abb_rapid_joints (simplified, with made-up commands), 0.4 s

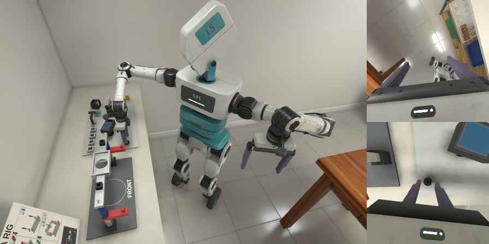R joints 84 77 -100 117 -98 77 -88, 371 -360 61, 0 0 -100, -77 -64 0, 48. L joints 168 79 -135 111 -66 115 -119, 316 415 348, 0 0 -100, 48 -88 0, 128. Torso joints 398. Base. Camera 881 403 989, -62 -41 -67, -58 82 4
T_ROB_R: MoveAbsJ [84.1,76.7,-99.6,117.0,-98.2,77.3,-88.0], v10, fine, tool0;
T_ROB_R: g_MoveTo 47.8;
T_ROB_L: MoveAbsJ [168.2,78.6,-135.4,111.2,-65.9,115.0,-119.2], v10, fine, tool0;
T_ROB_L: g_MoveTo 128.0;
Set_torso [397.7];
Set_base [0.0,0.0,0.0];

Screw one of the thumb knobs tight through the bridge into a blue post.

T_ROB_R: MoveAbsJ [79.9,75.2,-101.4,115.1,-101.8,72.2,-87.5], v100, fine, tool0;
